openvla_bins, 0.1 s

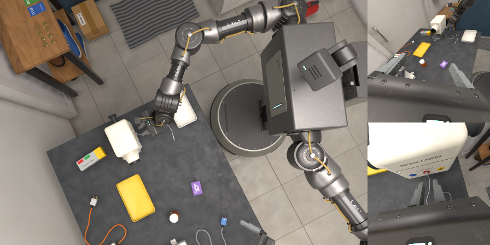R -179 33 1223, -53 35 77, -44 -89 10, 22. L 182 404 975, -81 -36 47, 58 -64 51, 110. Base. Camera 1322, 0 -12 -99

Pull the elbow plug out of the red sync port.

124 129 128 128 128 128 51 128 128 128 128 128 128 255 128 128 128
